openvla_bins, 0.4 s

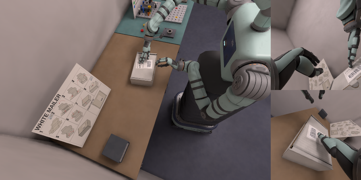R 86 -254 1043, 11 43 90, -50 80 -32, 25, tips 47 87 62, 22 120 82, 0 129 86. L 143 -161 885, -84 16 52, 54 41 74, 18, tips 13 -24 104, 18 -54 105, 3 -55 105. Base. Camera 896, -12 -44 -89

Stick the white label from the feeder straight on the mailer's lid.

151 131 123 128 128 128 30 128 128 128 128 128 128 128 128 128 128 128 128 128 128 128 57 128 128 128 128 128 128 128 128 128 128 128 128
